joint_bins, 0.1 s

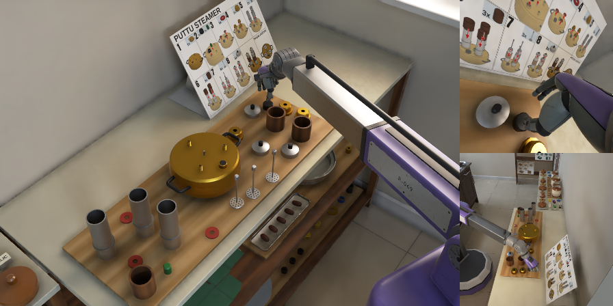R joints 4 82 315 -4 -46 8, 950 -64 54, 0 0 -100, 98 -17 0, 45, tips 15 17 122, 23 78 123, 6 78 123, -9 31 78, -19 32 71. Torso joints 700. Base. Camera -201 689 1148, 62 -33 -71, -48 -88 -1

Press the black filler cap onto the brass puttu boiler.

128 129 127 126 127 131 126 128 128 128 128 128 128 128 128 128 128 128 128 128 128 128 128 128 128 128
